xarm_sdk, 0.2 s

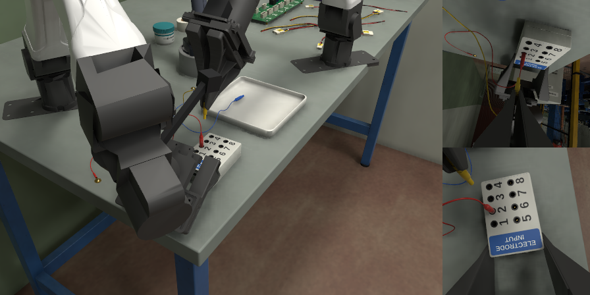R 355 -116 870, -36 42 -84, 75 66 1, 60. L 295 -80 943, 50 -59 -64, 75 66 -3, 5. Camera 792 -233 1245, -76 27 -60, 33 95 1
right.set_servo_cartesian([354.8, -115.6, 870.0, 179.3, -33.3, 132.1])
right.set_gripper_position(675)
left.set_servo_cartesian([295.0, -80.4, 943.3, -177.6, 50.2, 133.3])
left.set_gripper_position(51)

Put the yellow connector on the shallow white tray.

right.set_servo_cartesian([354.5, -115.5, 870.0, 179.3, -33.3, 132.1])
right.set_gripper_position(561)
left.set_servo_cartesian([294.7, -79.9, 943.1, -177.6, 50.2, 133.3])
left.set_gripper_position(0)
